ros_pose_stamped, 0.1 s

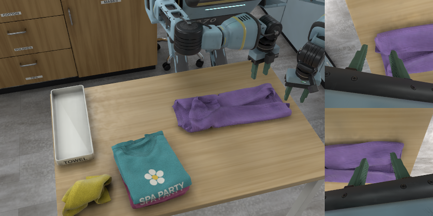R 418 82 870, 11 1 -99, -23 97 -2, 48. L 571 154 871, 0 0 -100, -40 -91 1, 48. Base. Camera 1333 -543 1828, -64 16 -75, 23 97 1
right_pose: {position: {x: 0.4180, y: 0.0819, z: 0.8699}, orientation: {x: -0.118, y: 0.991, z: -0.004, w: 0.055}}
right_gripper: {position: 0.0476}
left_pose: {position: {x: 0.5712, y: 0.1541, z: 0.8707}, orientation: {x: 0.978, y: -0.207, z: -0.001, w: 0.002}}
left_gripper: {position: 0.0476}
base: {forward: 0.0000, left: 0.0000, turn_left: 0.000}

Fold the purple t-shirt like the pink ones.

right_pose: {position: {x: 0.4185, y: 0.1022, z: 0.8608}, orientation: {x: -0.083, y: 0.995, z: 0.001, w: 0.062}}
right_gripper: {position: 0.0506}
left_pose: {position: {x: 0.5710, y: 0.1531, z: 0.8617}, orientation: {x: 0.990, y: -0.142, z: -0.001, w: 0.003}}
left_gripper: {position: 0.0506}
